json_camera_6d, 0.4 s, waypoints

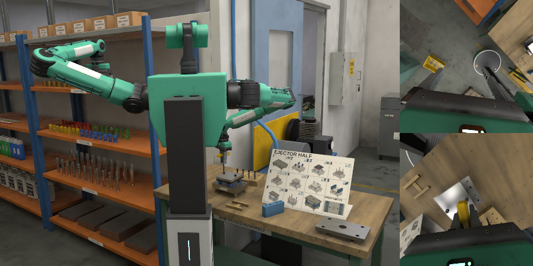R 137 163 1974, 3 98 21, -48 -17 86, 15. L -520 -237 1777, 4 98 21, 99 -2 -11, 110. Base. Camera 773, -4 -98 -22
{"right": {"position": [0.137, 0.163, 1.974], "rotation": [-0.878, 0.130, -0.460, -0.477, -0.169, 0.863], "gripper": 0.015}, "left": {"position": [-0.520, -0.237, 1.777], "rotation": [0.100, -0.216, 0.971, 0.994, -0.017, -0.106], "gripper": 0.110}, "base": [0.000, 0.000, 0.000]}

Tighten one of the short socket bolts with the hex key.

{"right": {"position": [0.138, 0.162, 1.973], "rotation": [-0.136, 0.214, -0.967, -0.990, 0.011, 0.141], "gripper": 0.000}, "left": {"position": [-0.520, -0.237, 1.777], "rotation": [0.100, -0.217, 0.971, 0.994, -0.016, -0.106], "gripper": 0.110}, "base": [0.000, 0.000, 0.000]}
